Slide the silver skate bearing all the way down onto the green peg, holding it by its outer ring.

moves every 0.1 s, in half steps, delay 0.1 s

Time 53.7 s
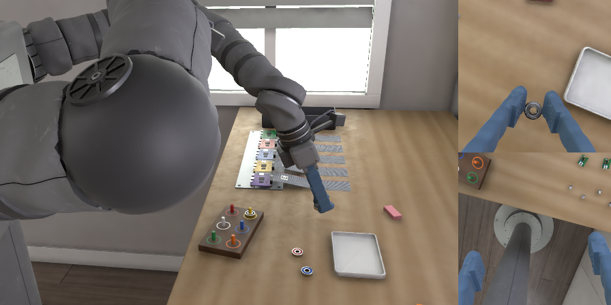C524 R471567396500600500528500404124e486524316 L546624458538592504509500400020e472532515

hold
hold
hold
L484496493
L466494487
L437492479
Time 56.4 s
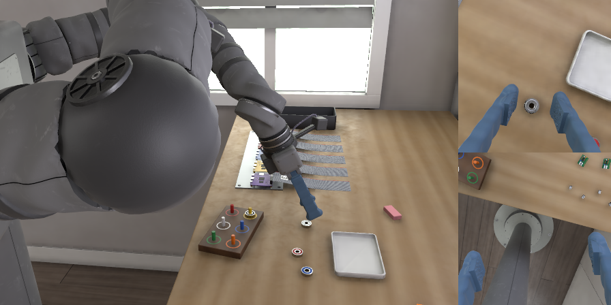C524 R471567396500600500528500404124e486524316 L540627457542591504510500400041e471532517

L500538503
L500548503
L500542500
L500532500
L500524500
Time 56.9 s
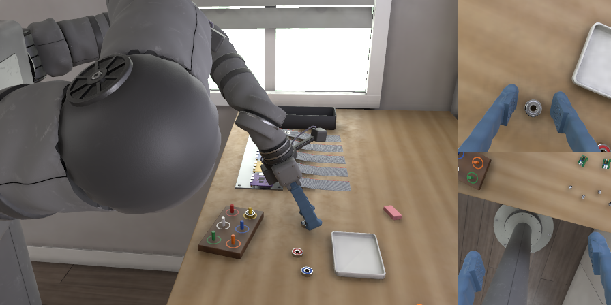C524 R471567395500600500528500404124e486524316 L540635457542591504510500400041e472537516

L500514500
L500510500
L500510500500500500497
hold
hold
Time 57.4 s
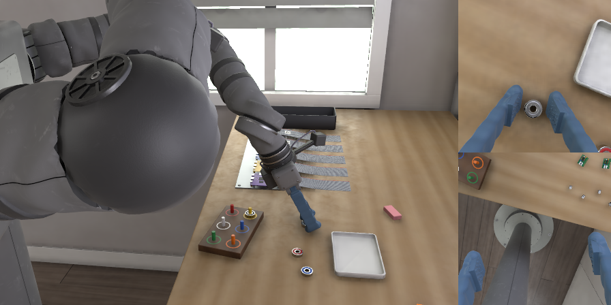C524 R471567395500600500528500404124e486524316 L540635457543590504510500400030e472538516

hold
L499508501
hold
hold
L499508501500500500490
L499508501500500500490
L499508501499500501490
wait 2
L500508497500500500490
hold
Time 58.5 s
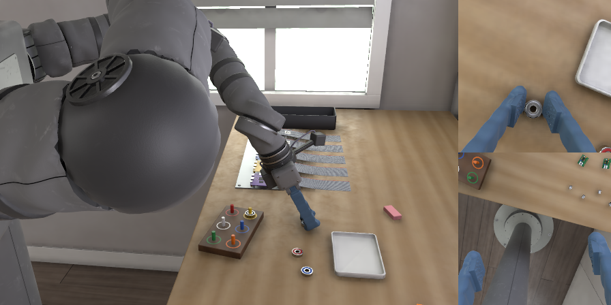C524 R471567396500600500528500404124e486524316 L540635457542590504510500400021e472538517

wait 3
L499498499
L499488499
L496472499
L494454497
L487444496
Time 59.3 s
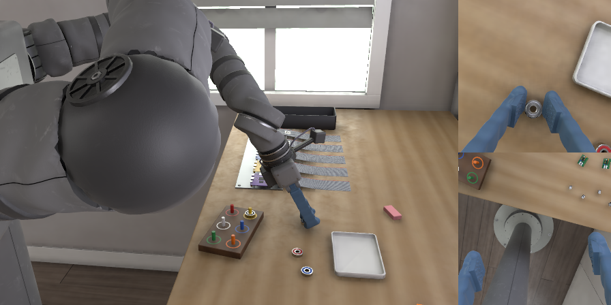C524 R471567395500600500528500404124e486524316 L540633457543590504510500400020e472537517

L481444493
L479454493
L477468492
hold
L491492497
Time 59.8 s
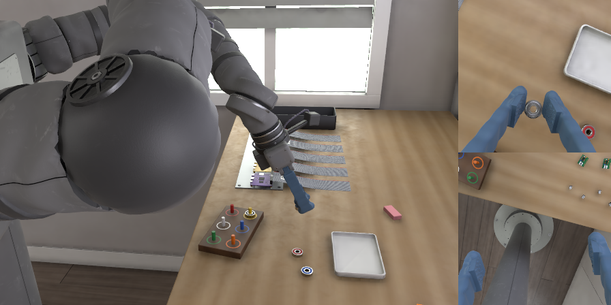C524 R471567396500600500528500404124e486524316 L536624456543590504510500400020e470530519

hold
hold
hold
L486496495
L467494488
L437490479
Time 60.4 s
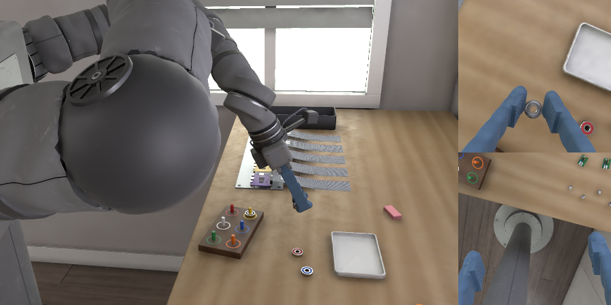C524 R471567396500600500528500404124e486524316 L535623455542591504510500400020e469529519

L414488471
L400488466
L394490463
L392494463
L392496463
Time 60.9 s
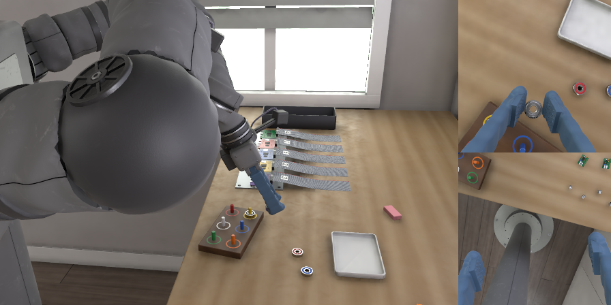C524 R471567396500600500528500404124e486524316 L518620450543590504510500400020e468525519

L393500464
L399504467
L413512472
L430518478
L454522484
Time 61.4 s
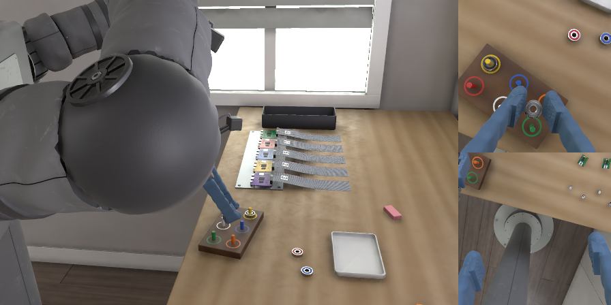C524 R471567395500600500528500404124e486524316 L497621443543590504510500400020e470523514

L476524491
L490520496
L497516500
hold
L500504500
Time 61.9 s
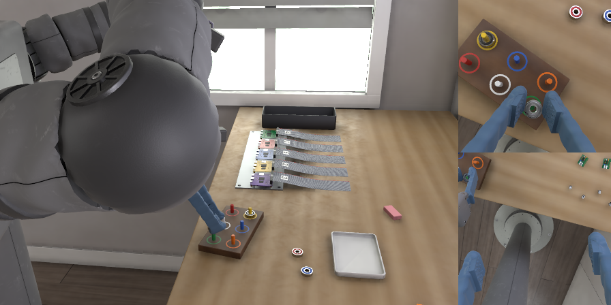C524 R471567396500600500528500404124e486524316 L491625441542590504510500400020e473526511

L500502500
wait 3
L501502501
hold
L501504501
L501506501
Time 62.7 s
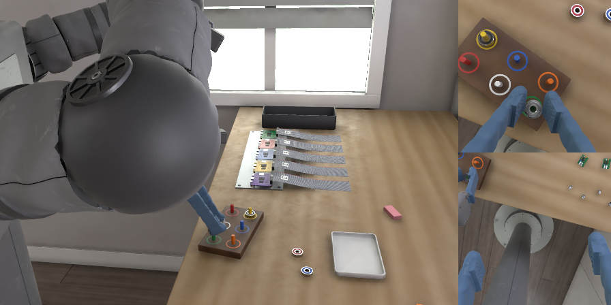C524 R471567396500600500528500404124e486524316 L491626441542591504510500400020e473526511

L500508500
L500508500
L500508500
L500508500
hold
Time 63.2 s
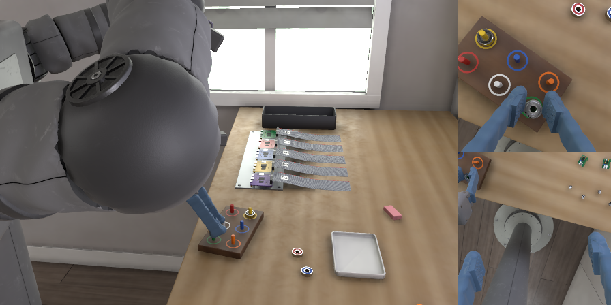C524 R471567396500600500528500404124e486524316 L491627441542590504510500400020e473527511

hold
hold
hold
L500502500
L500506500
L500510500
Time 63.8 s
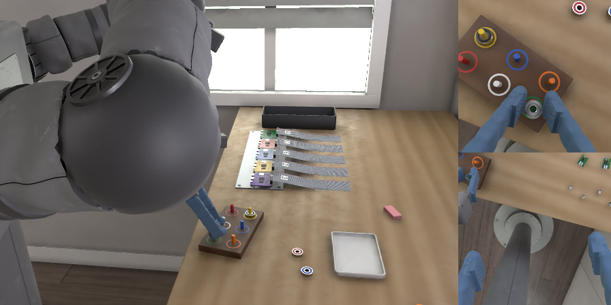C524 R471567395500600500528500404124e486524316 L491628441542590504510500400020e473528510

L500512500
L500514500
L500514500
L500514500
L500512500
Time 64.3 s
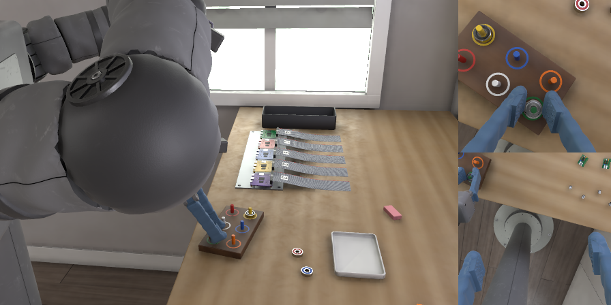C524 R471567396500600500528500404124e486524316 L491631441542590504510500400020e474530510

L500510500
L500508500
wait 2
L500502500
L500500500500500500510
L500500500500500500504
hold
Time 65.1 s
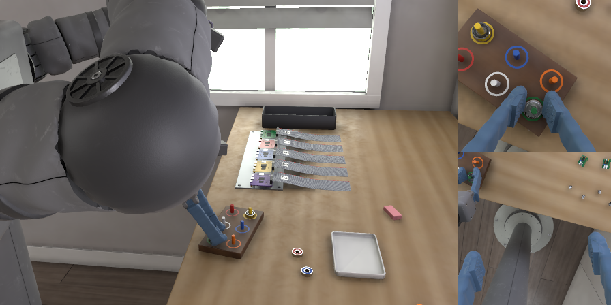C524 R471567396500600500528500404124e486524316 L491632441543590504510500400020e474531509

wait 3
L500500500500500500506
L500498500
L500492500
L500476500
L500456500
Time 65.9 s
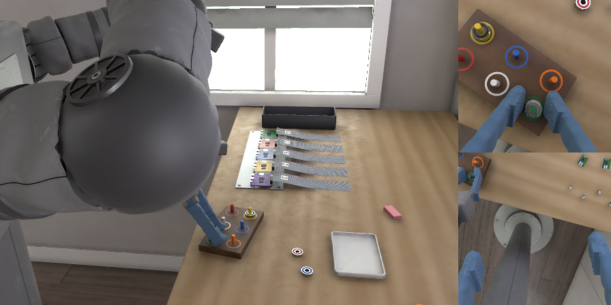C524 R471567396500600500528500404124e486524316 L491631441543590504510500400025e474530509

L500424500
L500400500e472436523
L500398500
L499414501
L500444500
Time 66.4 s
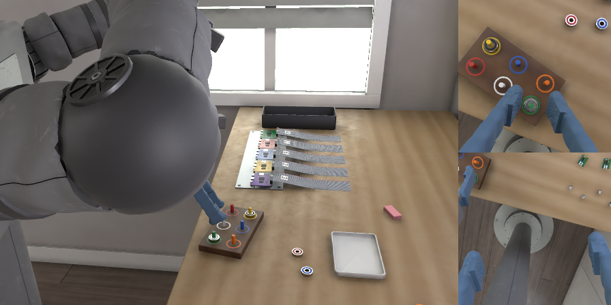C524 R471567396500600500528500404124e486524316 L491614441543590504510500400031e469518514

hold
hold
hold
hold
hold
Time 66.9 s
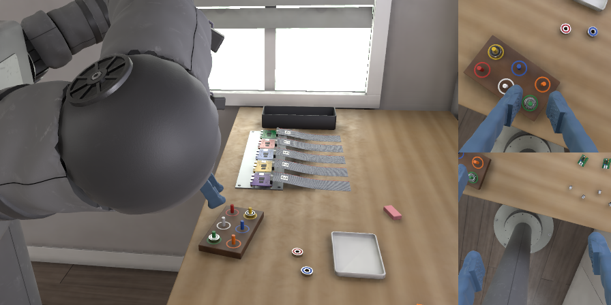C524 R471567395500600500528500404124e486524316 L491609441543590504510500400031e468516514

hold
hold
hold
hold
hold
